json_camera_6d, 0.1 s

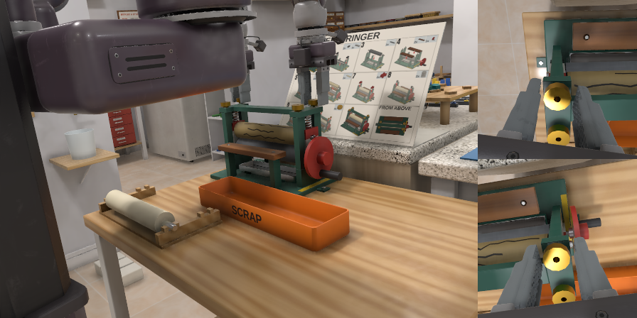R 171 -135 911, 10 96 26, 68 12 -72, 36. L 6 -167 1097, 10 96 25, 48 17 -86, 36. Base. Camera 324, -10 -96 -26
{"right": {"position": [0.171, -0.135, 0.911], "rotation": [0.726, -0.249, 0.641, 0.680, 0.123, -0.723], "gripper": 0.036}, "left": {"position": [0.006, -0.167, 1.097], "rotation": [0.869, -0.207, 0.449, 0.484, 0.172, -0.858], "gripper": 0.036}, "base": [0.000, 0.000, 0.000]}

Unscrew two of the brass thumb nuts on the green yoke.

{"right": {"position": [0.171, -0.135, 0.911], "rotation": [0.958, -0.165, 0.235, 0.268, 0.223, -0.937], "gripper": 0.036}, "left": {"position": [0.006, -0.167, 1.098], "rotation": [0.990, -0.118, 0.070, 0.097, 0.241, -0.966], "gripper": 0.036}, "base": [0.000, 0.000, 0.000]}
